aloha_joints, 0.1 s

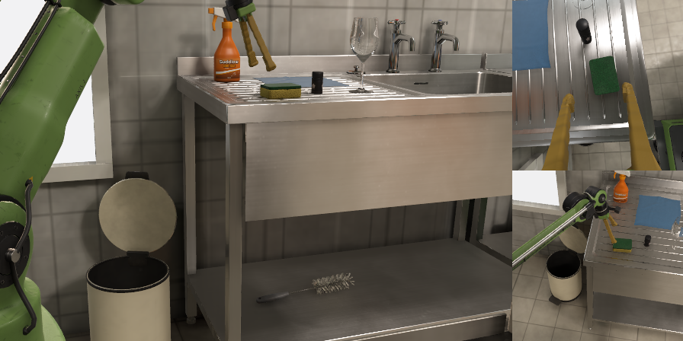R joints -55 47 86 -18 75 51, 681 765 981, 37 4 -93, 10 -99 0, 96. Torso joints 24. Camera 167 -728 1132, 31 91 -27, 95 -32 2
[-0.953, 0.827, 1.493, -0.310, 1.313, 0.892, 1.00, 0.024]

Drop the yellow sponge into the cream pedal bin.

[-0.945, 0.825, 1.498, -0.307, 1.310, 0.883, 1.00, 0.024]
